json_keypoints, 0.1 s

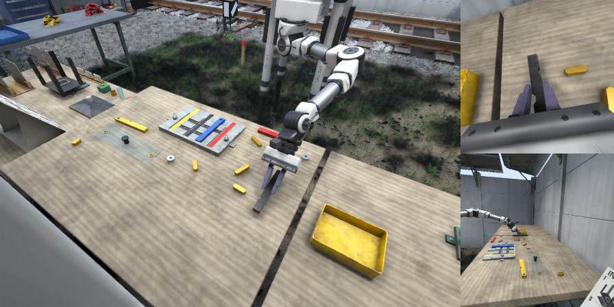R 944 236 42, 71 0 -70, -1 -100 -1, 24. Base. Camera 1379 357 615, -61 -38 -70, -52 85 0
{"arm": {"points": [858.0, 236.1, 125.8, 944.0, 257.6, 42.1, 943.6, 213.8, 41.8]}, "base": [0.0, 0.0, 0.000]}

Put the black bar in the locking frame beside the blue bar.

{"arm": {"points": [849.0, 215.0, 161.3, 935.3, 224.7, 77.9, 935.1, 204.4, 77.8]}}
